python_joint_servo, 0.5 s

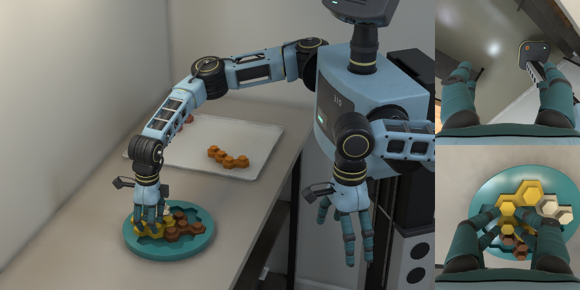R joints 81 20 -97 66 -95 77 -13, 560 -107 51, 1 0 -100, -49 -87 0, 19, tips 18 -17 131, 19 18 130, -19 19 131, -19 -19 131. L joints 48 123 -28 128 -58 95 -72, 280 403 318, 0 0 -100, 0 -100 0, 112, tips 19 66 131, 19 -66 131, -19 -66 131, -19 66 131. Torso joints 778. Base. Camera 819 1384 1174, -24 -82 -51, -96 29 -1
right.servo_j([1.414, 0.355, -1.695, 1.160, -1.649, 1.338, -0.230])
right.gripper.move(0.019)
right.move_thumb(0.018, -0.017, 0.131)
right.move_index(0.019, 0.018, 0.130)
right.move_middle(-0.019, 0.019, 0.131)
right.move_ring(-0.019, -0.019, 0.131)
left.servo_j([0.844, 2.149, -0.491, 2.232, -1.009, 1.661, -1.252])
left.gripper.move(0.112)
left.move_thumb(0.019, 0.066, 0.131)
left.move_index(0.019, -0.066, 0.131)
left.move_middle(-0.019, -0.066, 0.131)
left.move_ring(-0.019, 0.066, 0.131)
torso.move(0.778)
base.move(0.000, 0.000, 0.000)

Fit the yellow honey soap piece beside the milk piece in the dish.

right.servo_j([1.401, 0.350, -1.700, 1.149, -1.656, 1.325, -0.234])
right.gripper.move(0.004)
right.move_thumb(0.019, -0.011, 0.129)
right.move_index(0.020, 0.008, 0.127)
right.move_middle(-0.018, 0.006, 0.127)
right.move_ring(-0.018, -0.005, 0.126)
